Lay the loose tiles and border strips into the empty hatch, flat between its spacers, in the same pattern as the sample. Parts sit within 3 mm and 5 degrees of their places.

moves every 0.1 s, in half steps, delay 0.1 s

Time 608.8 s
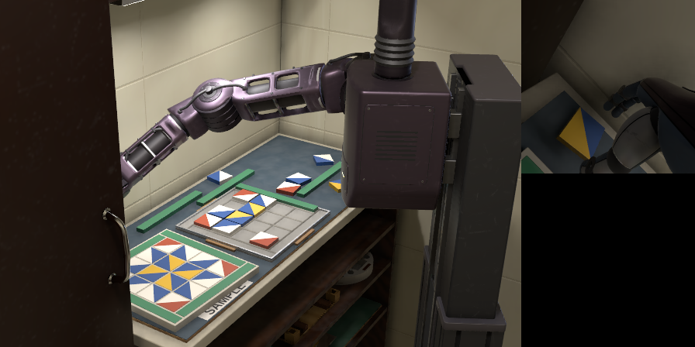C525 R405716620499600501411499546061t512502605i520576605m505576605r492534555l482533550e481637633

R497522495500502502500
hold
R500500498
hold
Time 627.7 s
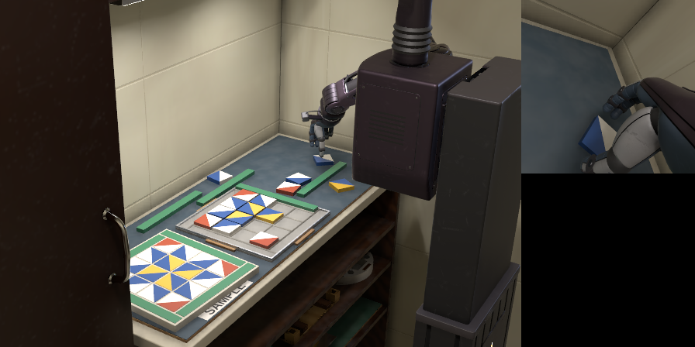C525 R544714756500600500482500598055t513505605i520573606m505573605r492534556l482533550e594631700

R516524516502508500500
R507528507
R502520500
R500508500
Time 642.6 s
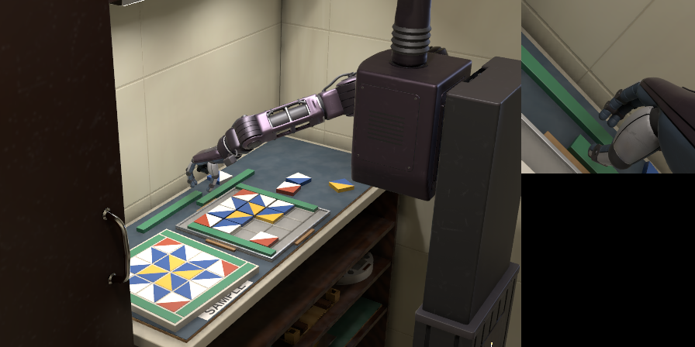C525 R466713697485599507412483544029t512519604i520560605m505560606r491534555l482533550e558652689

R494518515502518502500
R497520506
R500516502502504500500
hold
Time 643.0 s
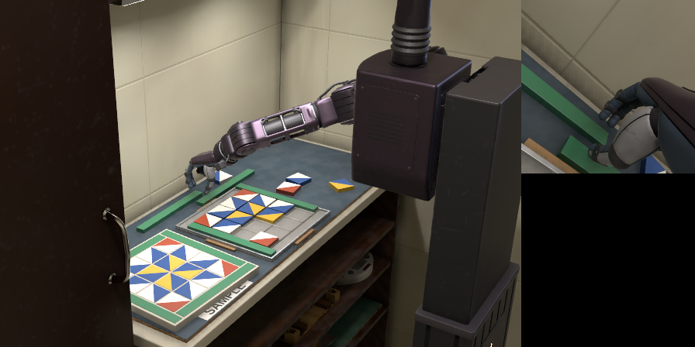C525 R465717700485598510418482554029t512519604i520560605m505560606r491534555l482533550e555656686

hold
hold
hold
R482500471
R465502448e465506477
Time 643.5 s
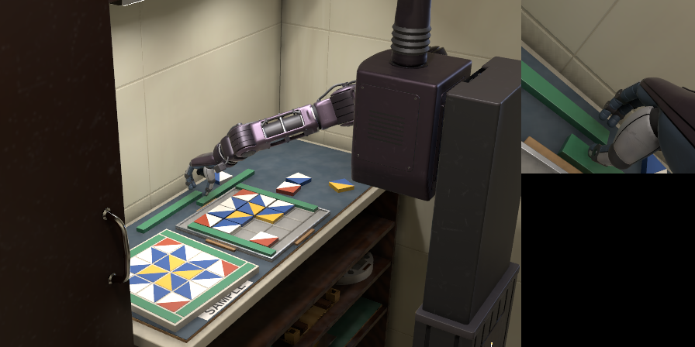C525 R465718700485598511418481554029t512519604i520560605m505560606r491534555l482533550e555656685

R471502453500500500500
hold
R501508496
R502516500
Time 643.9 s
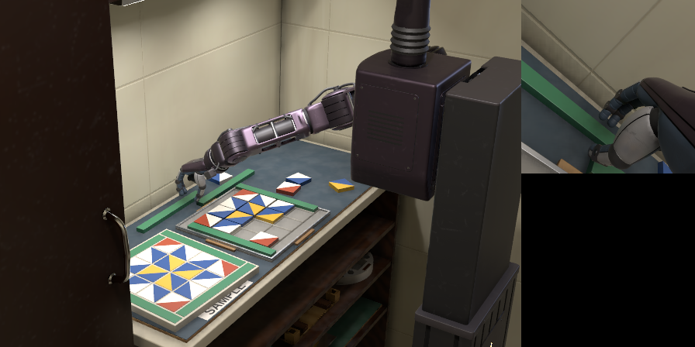C525 R460718693485598510418482554029t512519604i520560605m505560606r491534555l482533550e550657682

R500516498
R499510496
hold
hold
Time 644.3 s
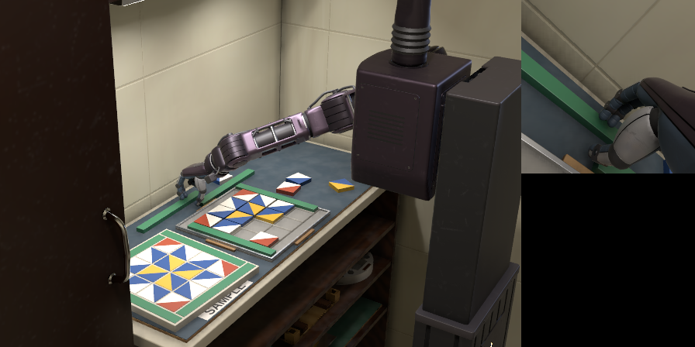C525 R460721694485598510418482554029t512519604i520560605m505560605r491534555l482533550e550659681

R502500500
R504500503m501500500
R509500509
R513500518
R524500532
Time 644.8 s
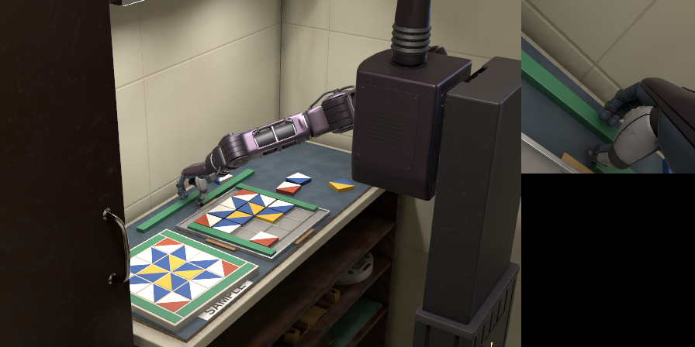C525 R461721694485598510418481554029t513519604i520560605m506560605r491534555l482533550e550659681

R532500545
R535500550
R533500549
R528500541m499499499
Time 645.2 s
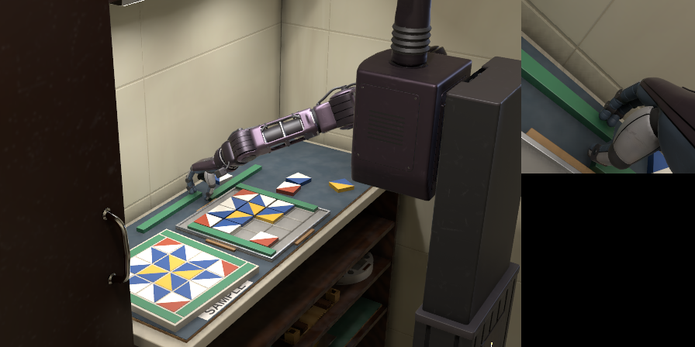C525 R466721703485598510418481554029t513519604i520560605m506560605r491534555l482533550e555658685

R520500529e514486514
R512498516m499500500
Rt500499500
R500492498m500501501
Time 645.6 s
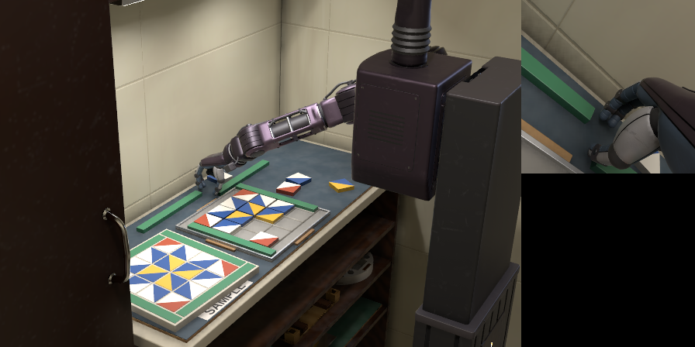C525 R471722709485598510418482554028t513519604i520560605m505560605r491534555l482533550e558656687

R499486494
R499482494
R500484498
R512488514498500498500t500501500
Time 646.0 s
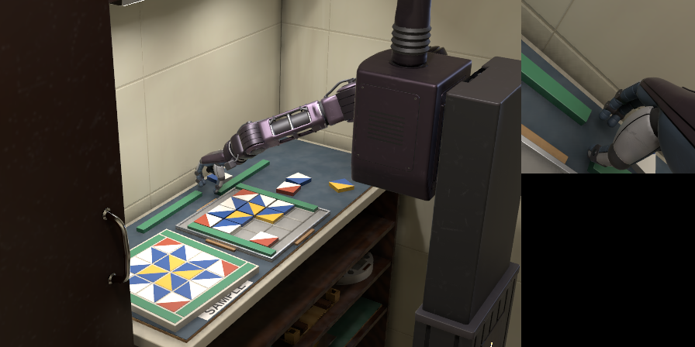C525 R471720709485598510418482554030t513518604i520560605m505561606r491534555l482533550e559655688

R530494533495500493500
R554496561492500489500
R569498577490500486500
R571498579492500487500
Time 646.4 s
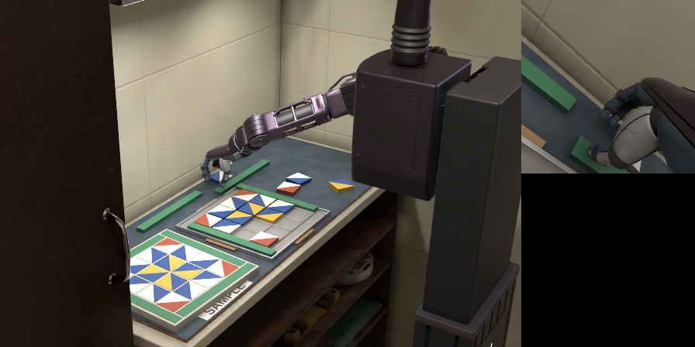C525 R476718715489599507417487555029t513519604i520560605m505561606r491534555l482533550e562651691

R563498568492500487500
R544500547
R528502528497500493500
R514502514
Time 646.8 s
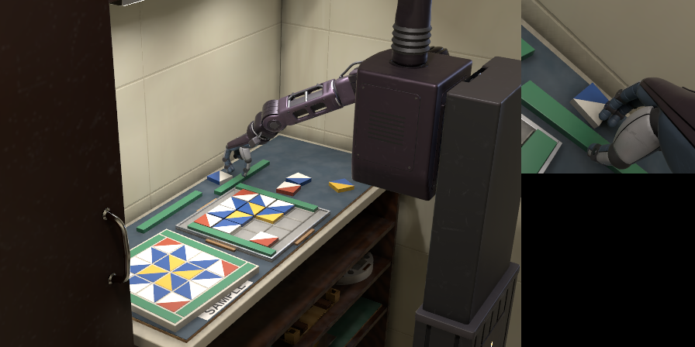C525 R489719729497600502417496555029t513519604i520560605m505561606r491534555l482533550e566646695

R507502507498500498500
hold
hold
hold
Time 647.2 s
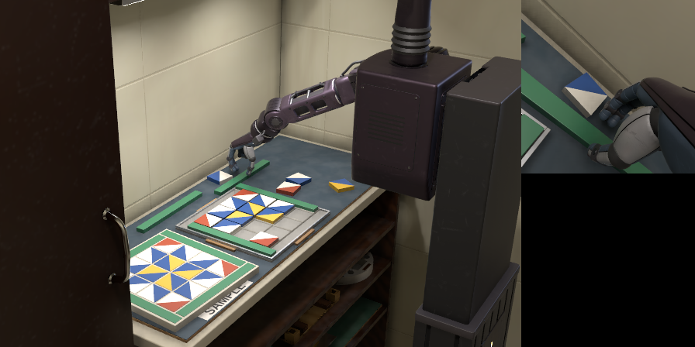C525 R491719732499600500417499555029t513519604i520560605m505561606r491534555l482533550e566646695

hold
hold
R503498496
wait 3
R500508498
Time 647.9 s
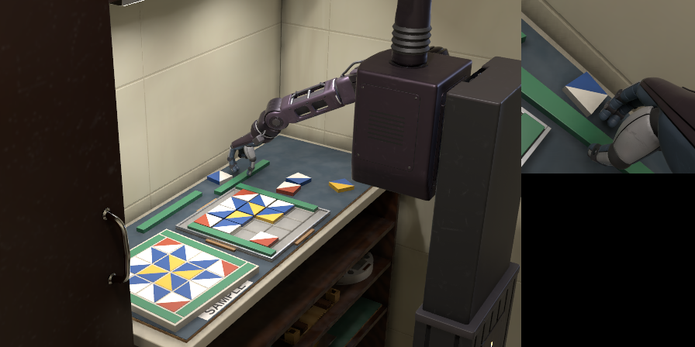C525 R492719732499600501417499555029t513519604i520560605m505561606r491534555l482533550e567646695

R502518498e488504496
R502518498
R500508498t500505500i500496500m500494500
hold
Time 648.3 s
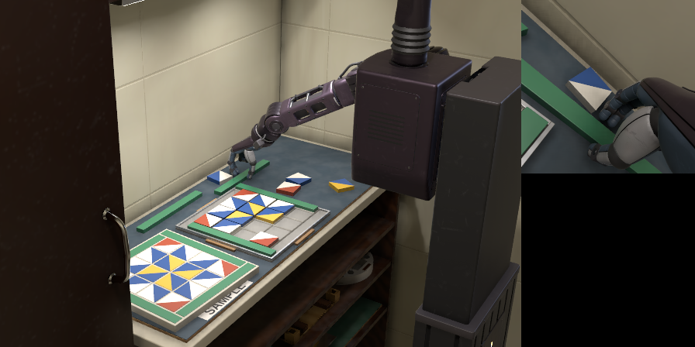C525 R492722732499600501417499555029t513519604i520560605m505560606r491534555l482533550e565646694

Ri500496500m500494500
R500498498t500499500i500495500m500496500
Rt500502499i500499500m500498499
Rt500508498i500498499m500497498r500500499l500500499
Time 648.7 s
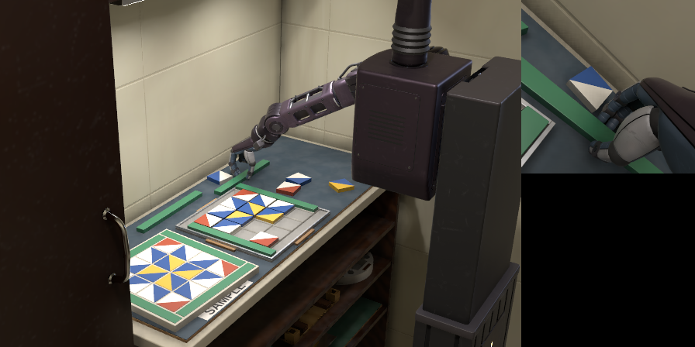C525 R492723732499600501417499555020t513521605i520555605m505554606r491534555l482533550e565647694

Rt501514497i499497499m500495498r500500497l500500498
Rt501514497i499496499m500494498
R501496496i499495499m500493498l501500498
R501482496i500494498m500492497r500500498l501501498
R499466494i500493498r500500498
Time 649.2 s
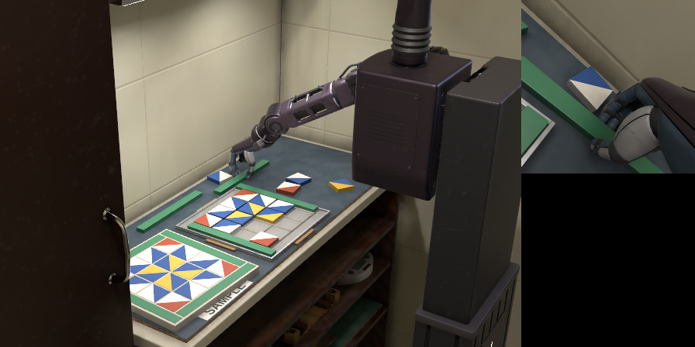C525 R492723732499600501417499555018t513525604i519555605m505555606r491534553l482533548e565647694

R491458476499500496500r500500498l500500498
R481460449497500493500
R463458412494500489500i499495498r500500498l500500498
R453460384492500487500
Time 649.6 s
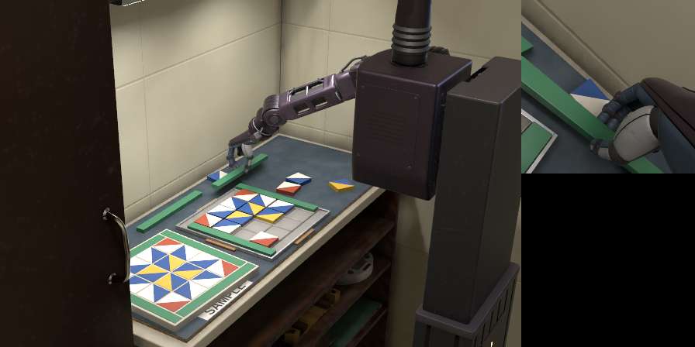C525 R490716727501600499417501555017t513524604i520554605m506554605r491534551l482533545e567643696

R445472368490500484500
R445488366490500484500i499495499r500501498l500501499e438498479
R451500382490500486500e435502474
R460506401492500487500e442506471
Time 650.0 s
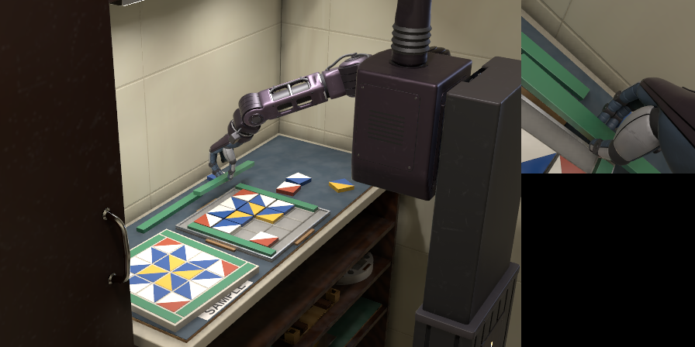C525 R479711703510599493417513555018t513524605i520554604m506554605r492534549l482534544e558642694

R472510427e455510475
R483514453497500495500
R492522473
R496524485498498498500
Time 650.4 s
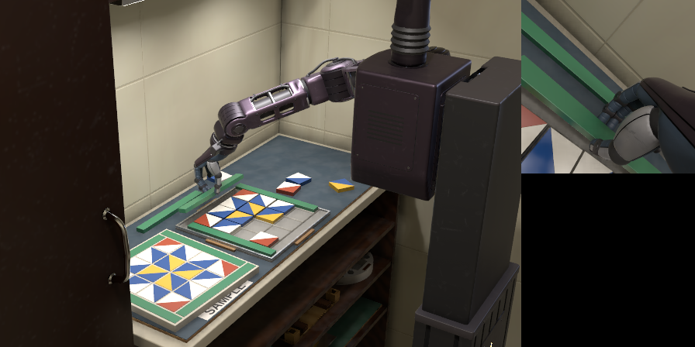C525 R473713688517598489419520555018t513524604i520554605m506554605r492535548l482535543e549643689

R499516494
R499506496
hold
hold
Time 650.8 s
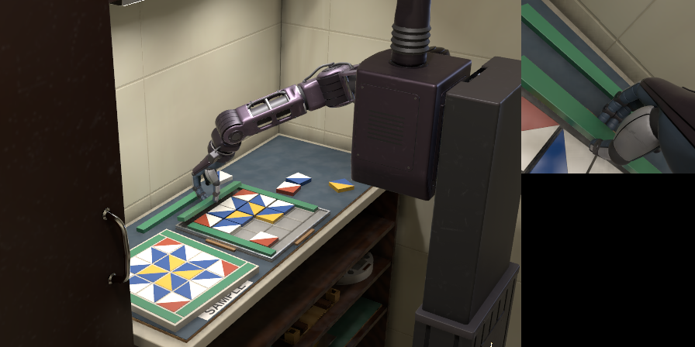C525 R472717686518598488418521554018t513524604i520554605m506554605r492535548l482535543e547645687

R502498498500498500500
R504500499
R502506498500498500500
R502514498
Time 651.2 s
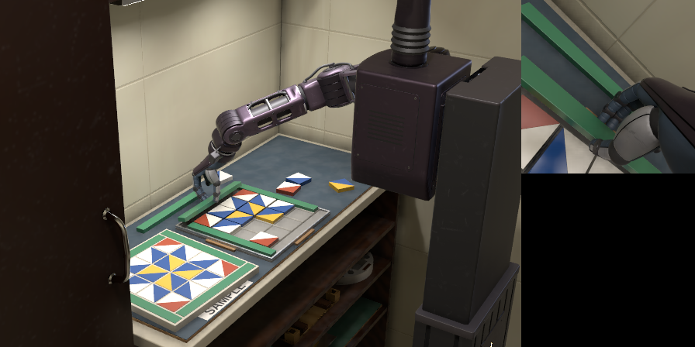C525 R473717686518598488418522553018t513524604i520554605m506554605r492535548l482535543e547645687

R500514498
R500510498
R500504498
R501502496t500510497i500496499m499495498r500501499
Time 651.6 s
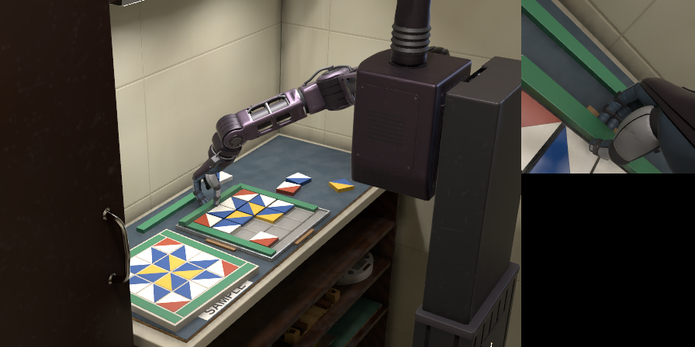C525 R473720687518598488418522552017t513524605i519554605m506554605r492535548l482535543e547647686

Rt500503499i500499499m500498499r500501500
Rt500499500i500501500m500501500r500499500
Rt500497500i500504500m500504500r500499500
Rt500497500i500505501
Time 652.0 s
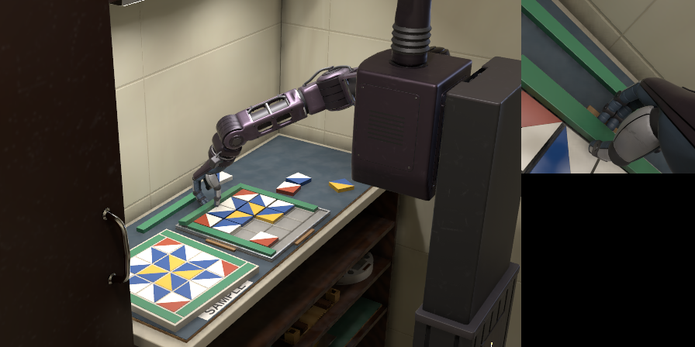C525 R473720686518598488418521553020t513522605i520554604m505554605r492535548l482535543e547647686

hold
Rm501503501
Ri500504501m501503501
R500498500t500497500i500508501m501507501r500500501l500500501
R500486500i501510501m500508501r500500503l500499503
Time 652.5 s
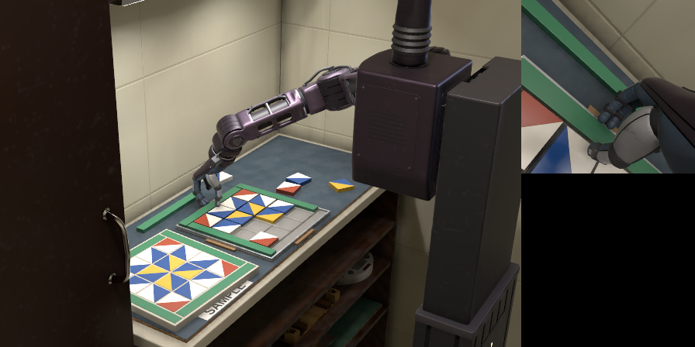C525 R473720686518598488418521552024t513520605i519556605m506557605r492534548l482535543e547647686

R504470501t500496500i501509500m500509500r500499503l500499502
R519460511502502500500i501502500m499503500r500500505l501498503
R539462526502504502500t500495500i500501500m500502500r500500504l501498503
R566476548503508507500
